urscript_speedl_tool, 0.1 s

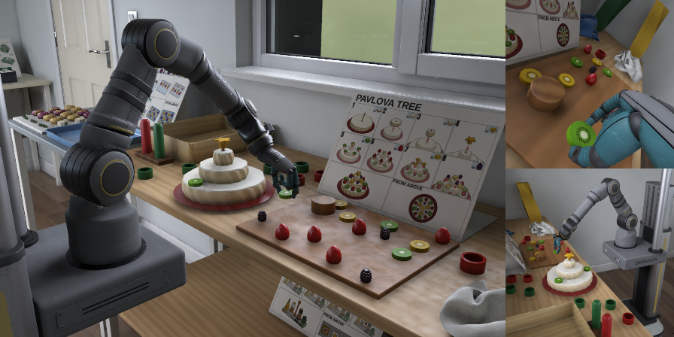R 76 442 1128, 12 98 12, 71 0 -71, 19, tips 13 18 104, 13 61 105, 5 38 54. Base. Camera 515, 0 32 95, 100 1 0

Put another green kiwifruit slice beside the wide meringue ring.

speedl(in_tool([0.006, -0.147, -0.023, 0.10, 0.01, -0.68]), a=5)
rq_move(242)
set_thumb([0.000, 0.000, 0.000])
set_index([0.000, 0.000, 0.000])
set_middle([0.000, 0.000, 0.000])
set_base([0.000, 0.000, 0.00])
